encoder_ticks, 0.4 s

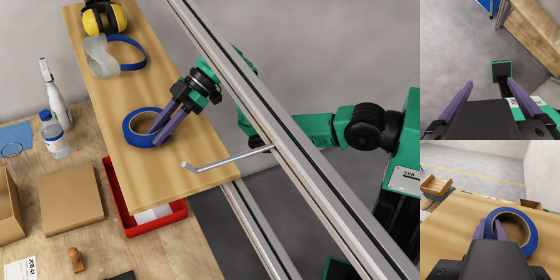R joints 6 65 61 110 50 -106 10, 330 -625 19, 68 -44 -58, -55 -84 0, 20. L joints 168 23 -134 70 153 -115 33, 386 197 105, 0 0 -100, 0 -100 0, 80. Torso joints 857. Camera 911 -218 686, -64 -30 -70, -39 92 -4
2114,2792,2747,3301,2620,839,2163,20,3957,2305,528,2845,3787,736,2428,80,857

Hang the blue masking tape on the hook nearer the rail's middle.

2130,2827,2722,3322,2610,880,2203,0,3958,2307,528,2846,3787,736,2427,80,857
